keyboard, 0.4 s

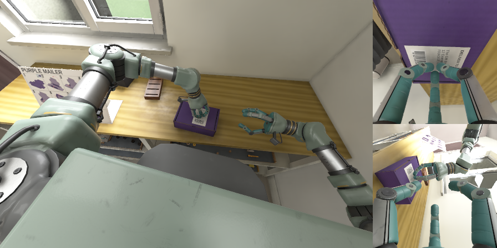R 253 452 301, -92 10 37, 15 -79 60, 59, tips 0 -38 147, 33 19 147, -32 19 147. L 82 563 394, 30 95 -8, -23 15 96, 7, tips 0 12 147, 10 -5 147, -10 -5 147. Base. Head 15 59. Camera 660, 0 86 51, 100 0 0

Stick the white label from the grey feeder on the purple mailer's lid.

R> s1 L> a8 f7 s25 x1 thumb 0 -2 -2
